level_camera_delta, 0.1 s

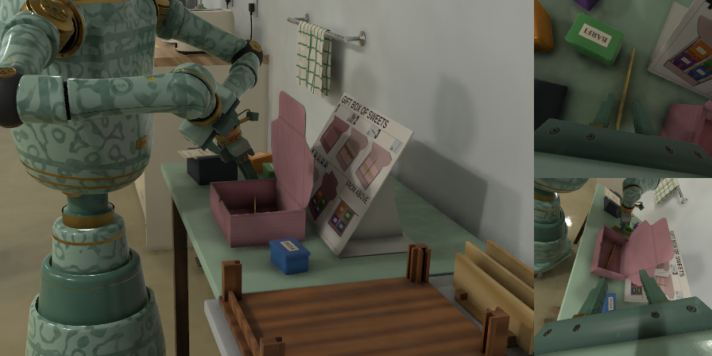R -77 355 1403, 23 55 80, 57 -75 35, 56. L -34 585 1867, 41 89 20, 42 1 -91, 32. Base. Camera 1412, 0 30 95, 100 -1 0

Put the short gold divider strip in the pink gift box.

R500500500 L502513501500500500500 B500500500
